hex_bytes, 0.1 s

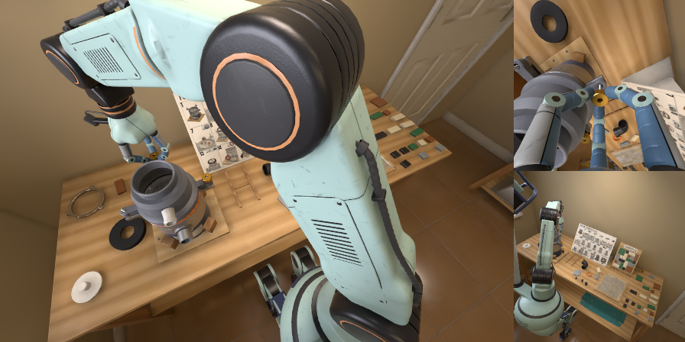R -272 411 321, -1 100 0, 58 1 82, 19, tips 0 -17 146, 16 9 146, -16 8 146. Base. Camera 637, 0 83 55, 100 0 0

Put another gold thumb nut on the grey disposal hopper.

801800819800800800F88800800800800800800800800800800800800
